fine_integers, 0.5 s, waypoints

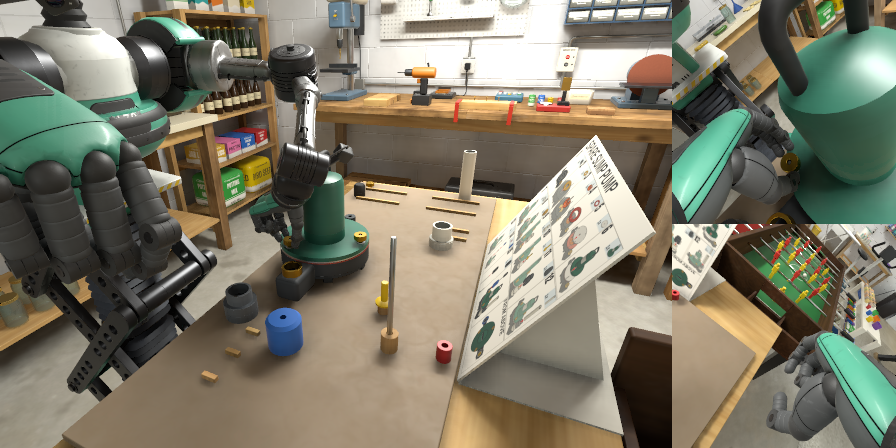R 536 -360 1124, 0 1 -100, 100 7 0, 14, tips 18 26 107, 17 68 108, 7 43 74, -10 41 66, -22 39 60. L 391 70 911, -2 18 -98, 93 -37 -8, 25, tips 15 -27 124, 24 -67 125, 7 -67 125, -10 -40 66, -22 -39 59. Base. Camera 753 -484 1254, -38 82 -43, 91 41 -3
53594,-36005,112354,-21359,-22939,-54,1405,1760,2642,10661,1745,6767,10794,651,4327,7449,-998,4058,6595,-2171,3866,5966,39075,7036,91143,-24684,-16675,-1338,2507,1473,-2672,12402,2390,-6685,12504,675,-6672,12512,-951,-3967,6561,-2154,-3882,5928,0,0,0

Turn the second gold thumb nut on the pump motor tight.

53547,-35967,112414,-21362,-22943,-56,1433,1758,2650,10659,1764,6746,10789,654,4331,7373,-1005,4036,6552,-2150,3861,5966,39077,7156,91137,-23819,-17925,-1158,1832,1517,-2546,12416,2393,-5884,12509,676,-5686,12524,-952,-3972,6572,-2138,-3874,5925,-9,9,0
